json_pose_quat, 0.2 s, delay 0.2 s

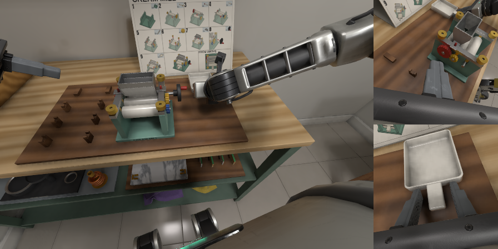R 511 -234 830, 75 -16 -65, -21 -98 0, 46. L 510 170 985, 18 -80 -57, -97 -22 0, 0. Base. Head -19 50. Camera 113 -25 1166, 61 -21 -77, -32 -95 0
{"right": {"position": [0.511, -0.234, 0.830], "rotation": [0.046, 0.902, -0.097, 0.419], "gripper": 0.046}, "left": {"position": [0.510, 0.170, 0.985], "rotation": [0.289, 0.694, -0.552, 0.361], "gripper": 0.000}, "base": [0.000, 0.000, 0.000], "head": [-0.329, 0.872]}

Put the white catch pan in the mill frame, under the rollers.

{"right": {"gripper": 0.006}, "head": [-0.327, 0.872]}
